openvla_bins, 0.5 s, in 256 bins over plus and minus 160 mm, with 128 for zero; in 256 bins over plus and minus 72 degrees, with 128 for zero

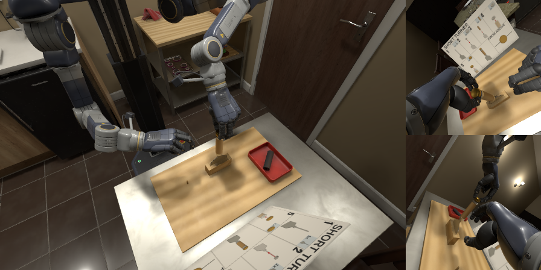R -65 44 666, 60 46 65, 79 -43 -43, 44, tips 15 17 125, 24 76 126, 6 76 126, -10 40 66, -21 39 60. L 55 -11 623, 5 62 79, -43 -70 57, 20, tips 15 -28 124, 24 -63 125, 6 -64 125, -10 -41 57, -22 -41 51. Base. Camera 1521, -4 -62 -78

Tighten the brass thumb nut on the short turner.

128 128 128 128 128 128 118 128 128 128 128 128 128 128 128 128 128 128 128 128 128 128 128 128 128 130 171 181 14 128 128 128 128 128 128 128 128 128 128 127 127 128 128 128 128 128 128
